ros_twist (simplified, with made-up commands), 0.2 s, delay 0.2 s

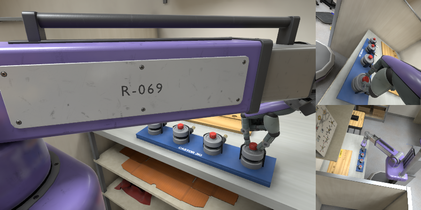R 478 -251 81, 0 0 -100, 20 98 0, 0, tips 15 33 122, 16 63 122, 7 32 70, -8 29 64, -17 31 57. Base. Camera 28 -292 365, 75 54 -39, 57 -82 -7

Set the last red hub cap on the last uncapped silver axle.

twist: {linear: {x: 0.000, y: 0.000, z: 0.000}, angular: {x: 0.00, y: 0.00, z: 0.00}}
gripper: {position: 0.003}
thumb: {thumb_x: -0.001, thumb_y: -0.015, thumb_z: -0.001}
index: {index_x: 0.000, index_y: 0.016, index_z: 0.001}
middle: {middle_x: 0.000, middle_y: 0.000, middle_z: 0.000}
ring: {ring_x: 0.000, ring_y: 0.000, ring_z: 0.000}
little: {little_x: 0.002, little_y: 0.000, little_z: 0.005}
cmd_vel: {linear: {x: 0.000, y: 0.000}, angular: {z: 0.00}}
